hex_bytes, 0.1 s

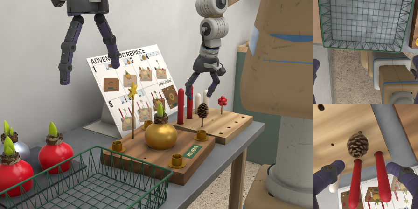R 147 318 1079, -11 97 23, -89 0 -46, 58, tips 0 -38 146, 0 37 147. L -119 126 601, 0 100 0, 46 0 89, 126, tips 0 75 146, 0 -74 147. Base. Camera 464, 0 31 95, 100 0 0

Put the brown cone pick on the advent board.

8107C4826809808812891800800800800800800800800800800800800000800800800800800800800800800
